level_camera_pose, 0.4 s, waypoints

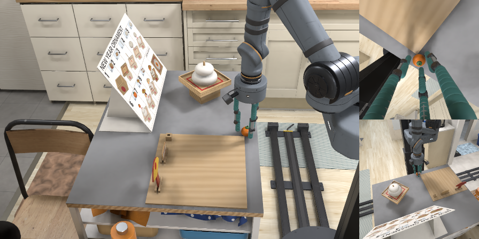R 188 865 1037, 0 100 0, -96 0 28, 47. Camera 892, -3 62 79, 100 5 0
R547716509500600500404500528047

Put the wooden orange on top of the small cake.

R547719509500600500404500527047
